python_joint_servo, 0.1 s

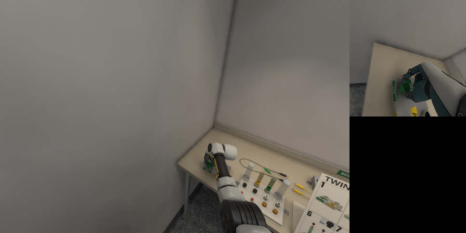R joints 49 -6 43 11 -58 -25, 676 -129 55, 0 0 -100, 91 42 0, 3, tips 1 33 125, 29 57 125, 7 45 69, -10 41 62, -21 41 57. Torso joints 439. Base. Camera 84 9 719, 86 12 -49, 14 -99 0
arm.servo_j([0.854, -0.097, 0.748, 0.190, -1.006, -0.432])
arm.gripper.move(0.003)
arm.move_thumb(0.001, 0.033, 0.125)
arm.move_index(0.029, 0.057, 0.125)
arm.move_middle(0.007, 0.045, 0.069)
arm.move_ring(-0.010, 0.041, 0.062)
arm.move_little(-0.021, 0.041, 0.057)
torso.move(0.439)
base.move(0.000, 0.000, 0.000)

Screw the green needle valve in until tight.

arm.servo_j([0.856, -0.098, 0.745, 0.190, -1.004, -0.432])
arm.gripper.move(0.000)
arm.move_thumb(0.015, 0.043, 0.123)
arm.move_index(0.023, 0.048, 0.121)
